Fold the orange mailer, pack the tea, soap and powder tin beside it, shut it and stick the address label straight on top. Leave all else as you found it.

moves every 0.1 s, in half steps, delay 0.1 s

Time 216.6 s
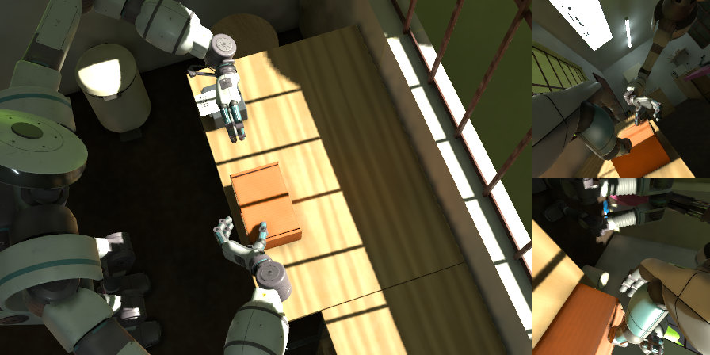C567 R471949399514545588401512510078t520509653i530607655m506607654e457877252 L462930464519565427483576563037t522471653i529413655m506413654e354874553

L502500501
Rt508504500
hold
hold
R502482501499500502500t509504501
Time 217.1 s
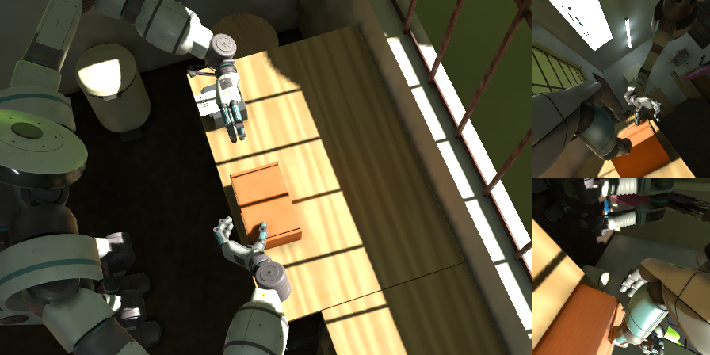C567 R471949399515545588401513510078t519508653i530607655m506607654e457877252 L462930464519565427483576563037t522471653i529413655m506413654e354874553

R504464498500500504500t509503501i500501500m500501500
R515454490502498508500
R524452482503494511500t496498500
R535450476505492515500t494497500i500501500
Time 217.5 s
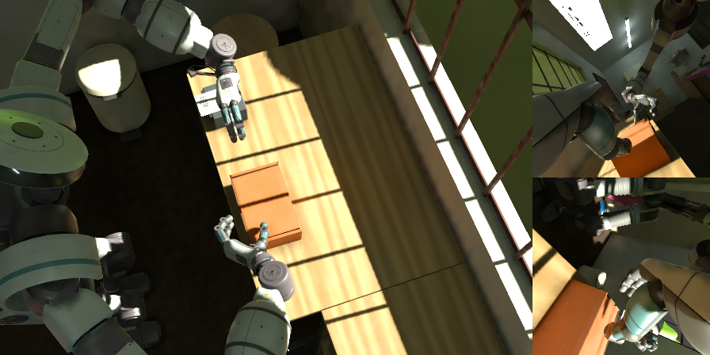C567 R473942398512545589401509509076t528511654i530607655m506608654e456875251 L463930464519565427483576563037t522471653i529413655m506413654e354874553

R538454474505492515500
R524472482504496509500
hold
R500500500
